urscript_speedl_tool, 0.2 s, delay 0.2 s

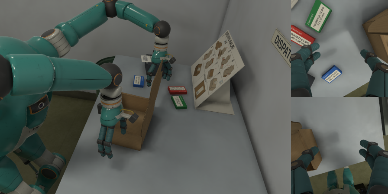R -26 599 581, 13 99 -5, -39 0 -92, 95, tips 0 -58 146, 12 54 147, -12 55 147. L 135 623 1019, 8 99 -11, -75 -2 -66, 94, tips 0 58 146, 12 -53 147, -12 -53 147. Base. Camera 1537, 7 58 81, 99 -12 0

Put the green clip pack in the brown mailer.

speedl(in_tool([0.000, 0.000, 0.000, 0.00, 0.00, 0.00]), a=5) # right
rq_move(115) # right
set_thumb([0.000, 0.024, 0.000]) # right
set_index([0.000, -0.032, 0.000]) # right
set_middle([0.000, -0.033, 0.000]) # right
speedl(in_tool([0.105, -0.163, 0.065, -0.12, 0.00, 0.86]), a=5) # left
rq_move(97) # left
set_thumb([0.000, -0.013, 0.000]) # left
set_index([0.000, 0.016, 0.000]) # left
set_middle([0.000, 0.018, 0.000]) # left
set_base([0.000, 0.000, 0.00])
